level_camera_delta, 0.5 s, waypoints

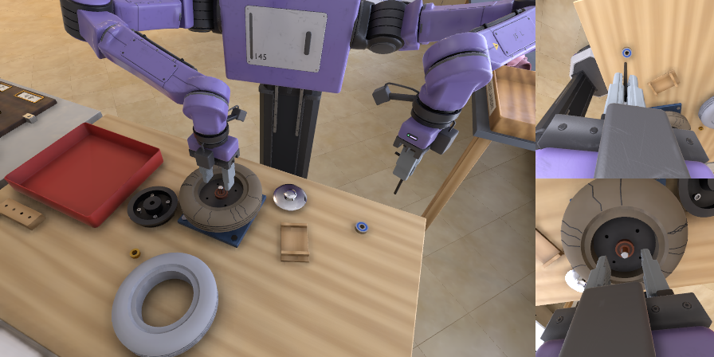R -105 514 472, 0 100 0, -91 0 41, 46. L 272 411 408, 0 100 0, -73 0 -68, 8. Base. Camera 637, 1 73 68, 100 -2 0

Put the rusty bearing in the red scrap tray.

R502545502500500499500 L499500500500500500492 B500500500
